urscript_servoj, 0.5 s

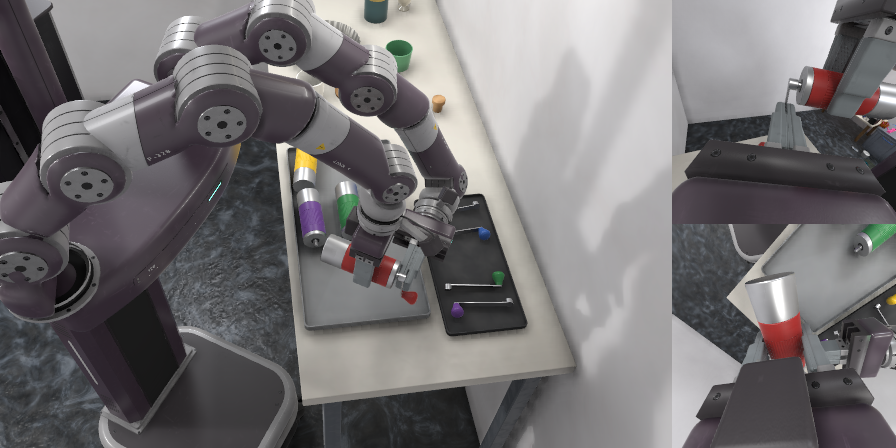R joints -39 44 15 79 3 47 -145, 411 106 213, -8 -2 -100, -5 100 -2, 47. L joints 22 64 50 39 -109 -95 -150, 467 130 175, 5 -100 -7, -99 -5 9, 1. Torso joints 822. Base. Camera 627 -462 1092, -27 56 -79, 90 44 0
servoj([-0.6830, 0.7637, 0.2619, 1.3716, 0.0461, 0.8214, -2.5386]) # right
rq_move(127) # right
servoj([0.3888, 1.1132, 0.8754, 0.6860, -1.9100, -1.6530, -2.6156]) # left
rq_move(251) # left
set_torso([0.822])
set_base([0.000, 0.000, 0.0000])

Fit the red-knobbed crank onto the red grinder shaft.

servoj([-0.6823, 0.7640, 0.2601, 1.3702, 0.0468, 0.8288, -2.5411]) # right
rq_move(154) # right
servoj([0.3916, 1.1034, 0.8850, 0.6940, -1.9193, -1.6540, -2.6224]) # left
rq_move(254) # left
set_base([0.000, 0.000, -0.0001])
